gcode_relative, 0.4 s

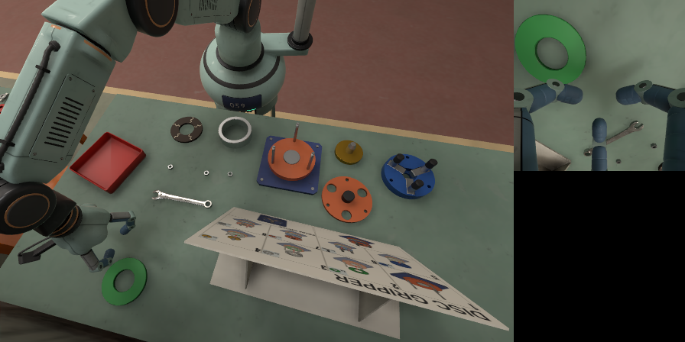R 571 -268 70, -1 1 -100, -99 -13 1, 41, tips 0 -29 133, 24 15 132, -24 14 132. Base. Camera 694 66 614, -48 -2 -88, 0 100 -2

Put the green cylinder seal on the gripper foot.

G91 G1 X27.0 Y8.0 Z-16.1 A0.1 B0.0 C-1.7 S41.5
